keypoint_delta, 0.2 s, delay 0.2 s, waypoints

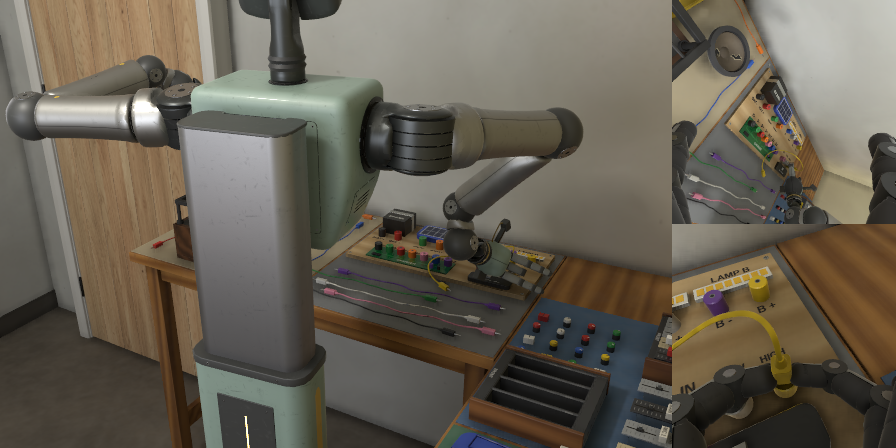R 410 812 1551, 65 55 52, 62 0 -79, 7, tips 0 -13 128, 23 90 139, 0 11 129, -23 90 139. L -219 506 1769, 71 57 42, 57 -81 14, 126, tips 0 76 145, 23 -102 130, 0 -74 147, -23 -102 130. Base. Camera 849, -1 40 92, 100 3 0

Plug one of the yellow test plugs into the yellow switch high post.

R500508498504500495496500505t500518488i500497502m500471477r500495504 L501500501t500500500i500499500r500499500 B500500500
